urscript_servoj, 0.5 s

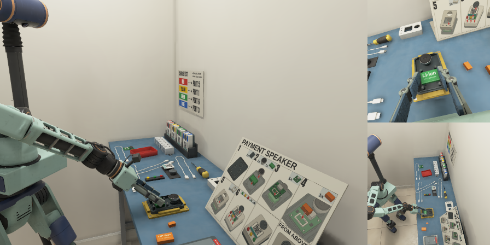R joints 56 70 62 132 -154 28 -97, 530 126 869, 58 46 -68, 63 -78 1, 51. Torso joints 369. Base. Camera 898 -672 1348, -30 93 -22, 95 31 0
servoj([0.9765, 1.2137, 1.0871, 2.3121, -2.6963, 0.4846, -1.6970])
rq_move(161)
set_torso([0.369])
set_base([0.000, 0.000, 0.0000])

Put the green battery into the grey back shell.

servoj([0.9941, 1.2527, 1.1111, 2.3119, -2.6495, 0.5055, -1.7718])
rq_move(179)
